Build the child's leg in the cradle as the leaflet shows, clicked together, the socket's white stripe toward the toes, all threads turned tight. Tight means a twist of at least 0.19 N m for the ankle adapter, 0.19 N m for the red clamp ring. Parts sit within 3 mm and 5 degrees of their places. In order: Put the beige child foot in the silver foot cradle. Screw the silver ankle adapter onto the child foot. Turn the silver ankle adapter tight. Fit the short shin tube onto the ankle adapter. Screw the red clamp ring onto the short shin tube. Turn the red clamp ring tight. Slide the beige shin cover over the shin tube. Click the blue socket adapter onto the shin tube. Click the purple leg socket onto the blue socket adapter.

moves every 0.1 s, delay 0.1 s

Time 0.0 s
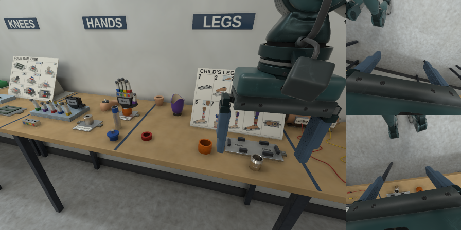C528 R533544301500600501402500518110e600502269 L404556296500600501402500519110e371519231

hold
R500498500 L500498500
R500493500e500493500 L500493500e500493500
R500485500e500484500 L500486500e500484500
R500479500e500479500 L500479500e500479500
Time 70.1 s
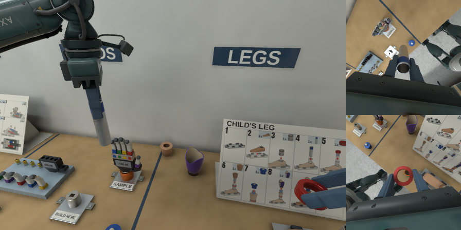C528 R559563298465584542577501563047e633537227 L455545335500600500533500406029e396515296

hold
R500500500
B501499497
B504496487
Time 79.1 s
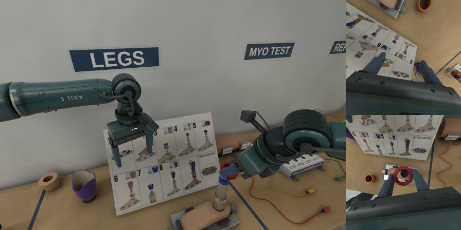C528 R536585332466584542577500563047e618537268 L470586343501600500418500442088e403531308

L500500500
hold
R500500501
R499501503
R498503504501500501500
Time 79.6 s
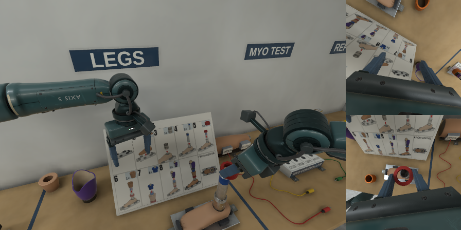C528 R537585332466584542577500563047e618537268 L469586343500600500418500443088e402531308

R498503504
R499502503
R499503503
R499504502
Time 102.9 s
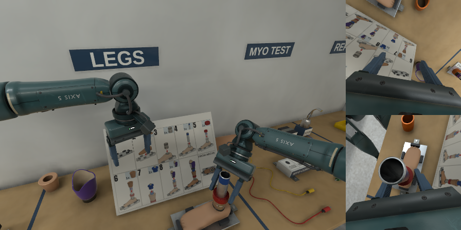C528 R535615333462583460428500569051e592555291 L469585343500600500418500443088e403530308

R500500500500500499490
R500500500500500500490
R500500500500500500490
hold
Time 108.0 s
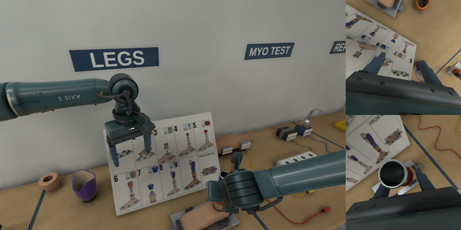C528 R536615334499584555600500502061e597530286 L469586343500600500418500443088e403530308

R497500499499454500500e502471488
R498500500500466501500
R499499501500480501500
R500499500500487501500e488485502
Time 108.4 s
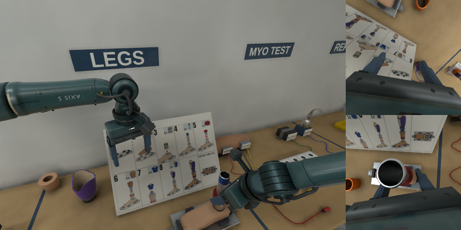C528 R536615334466584542577500563061e601519280 L469586343500600500418500443088e403530308

R499499500500488500500e498496500
R500500500500488500500
R499501500500488500500
R498501499500485500500
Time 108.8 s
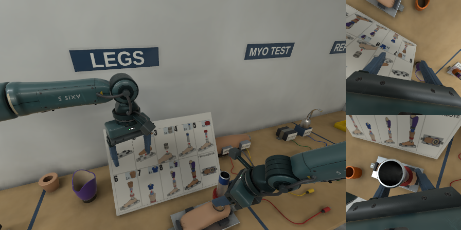C528 R536615334458584535564500577061e598516280 L469586343500600500418500443088e403530308

R499500498500479500500e536553487
R500500499500475500500e528554488
R501500500500473501500e515547493
R499500499501464501500e502548501 Le500499500
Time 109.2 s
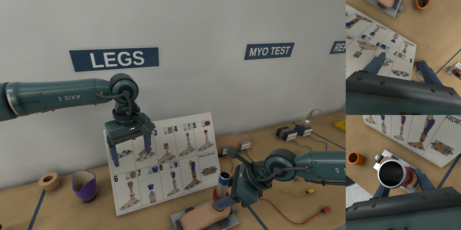C528 R535615334450584521539500592061e611535276 L469586343500600500418500443088e402530308

R500500499501454500500e489543510
R500500498500448500500
R500499499500446501500
R500499499500456501500
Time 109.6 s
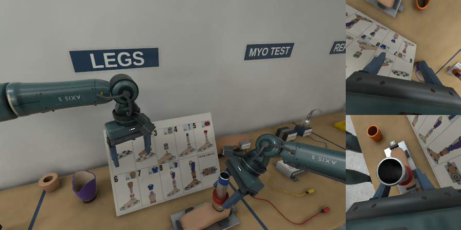C528 R535616333447584486476500597061e606553281 L469586343500600500418500443088e402531308

R500500499500470500460
R501500499501484500460
R501500499501494500460
R501500500500499500460
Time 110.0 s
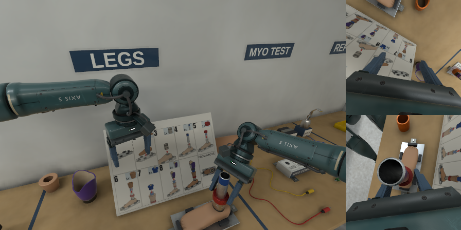C528 R535616333459583463433500574049e594555289 L469586343500600500418500443088e403531308

R501500501500500500490
R500500501500500499490
R500500500500500499490
hold
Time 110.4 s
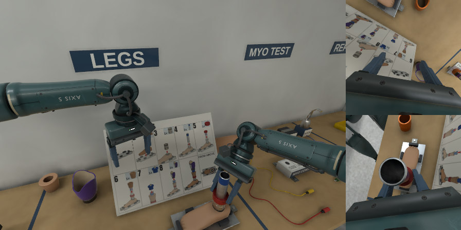C528 R535616333460584463432500573046e594555290 L469586343500600500418500443088e403531308

hold
hold
hold
R500501501500522499500
R500501501500543499500e539494475
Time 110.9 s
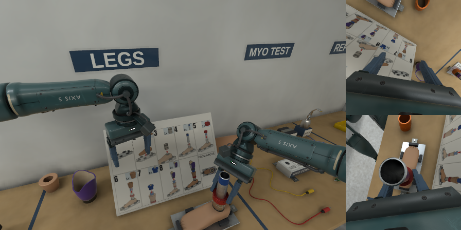C528 R535616333460584463432500573046e594555289 L469586343500600500418500443088e403531308

R501501500500550499500
R501501501499549499500
R501501501499544499500
R501501501499538499500e514478487
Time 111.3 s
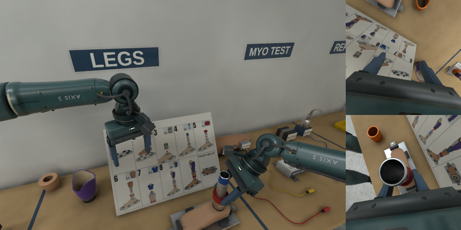C528 R535615334445583497494499600046e610552278 L469586343500600500418500443088e403530308

R501501501499535499500
R501501501499532499500
R501501500499530499500e500488499
R501501500499529499500e500498500
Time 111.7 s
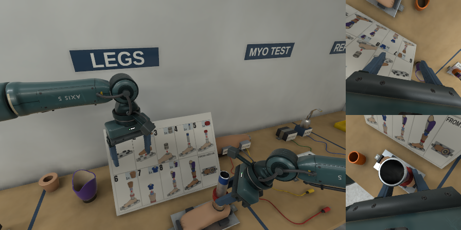C528 R535615334451583526547499588046e615542273 L469586343500600500418500443088e403530308

R501502500499530499500
R501501500499531499500
R501501501499533500500
R502501501499539500500
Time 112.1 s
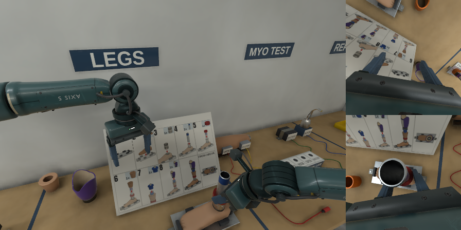C528 R535615334468583545581499559046e614543274 L469586343500600500418500443088e403530308

R502501501499545499500e476516523
R502501501499546500500
R502501500500542500500e468509525
R501501500500536499500
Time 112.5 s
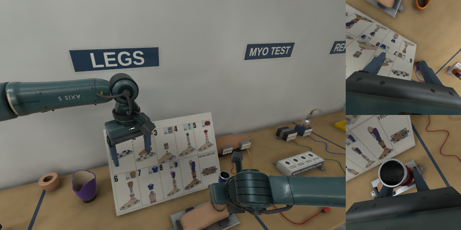C528 R536615334501584555600500499046e605550282 L469586343500600500418500443088e403530308

R501501500499532500500
R501501500500528500500
R501501500500526499500
R501501500500522500500
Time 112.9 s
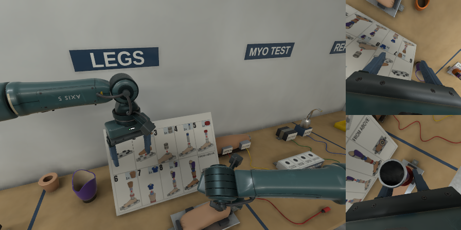C528 R536615334527584548587500451046e593554290 L469586343500600500418500443088e403530308

R501500500500518500500
R500501500500517499500
R500501500500517499500
R500501499500516500500e486497506
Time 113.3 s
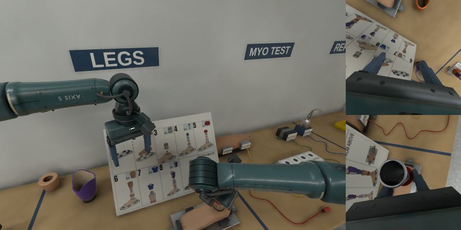C528 R536615334540584537568500426046e585557293 L469586343500600500418500443088e403530308

R500501499500517500500e485490507
R500500500499517500500e486491506
R500500500499516500500e485491506
R500501499500511499500
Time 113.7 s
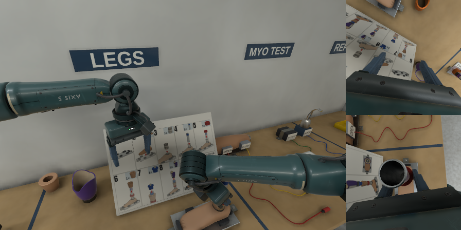C528 R536615334548584526547500412046e580555296 L469586343500600500418500443088e403530308

R500500500500505500500
hold
R500500500
R500500500500501500518
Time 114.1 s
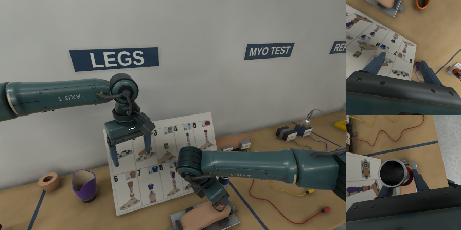C528 R536615334551584521539500408046e577553297 L469586343500600500418500443088e403530308

hold
hold
hold
R500499500 L500499500
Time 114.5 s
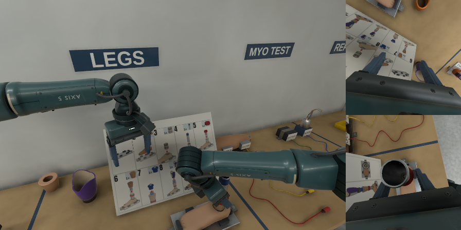C528 R536615334551584521538500407064e577553297 L469586343500600500418500443088e403530308

R499486499e498482502 L498487500
R497468499e497464502 L495472501e499494498
R495450499e495447500 L482462504e492487491
R495439498e493436495 L466460507
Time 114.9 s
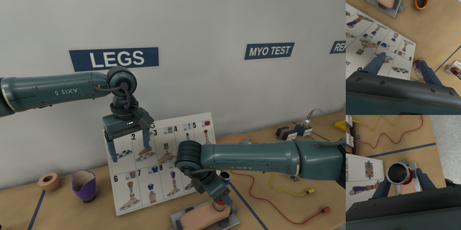C528 R536609333551584521538500407064e577545297 L468580343500600500418500443088e402529307

R506439495496500509500e517446485 L452469509
R520446492491500520500e548469475 L444483510
R535455490489500526500 L441496512
R542462489488501528500 L439504512
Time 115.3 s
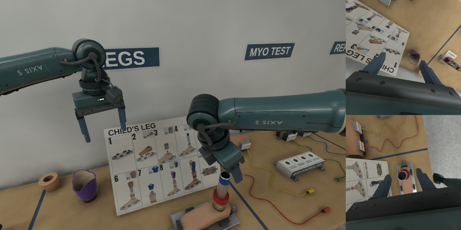C528 R539583331538591516538500408064e586524291 L449566347501600500418501443088e393526299

R537471491489501524500 L438509512
R527480493492500518500 L439511512
R515490496496500510500 L439513512
R506497499 L440516511
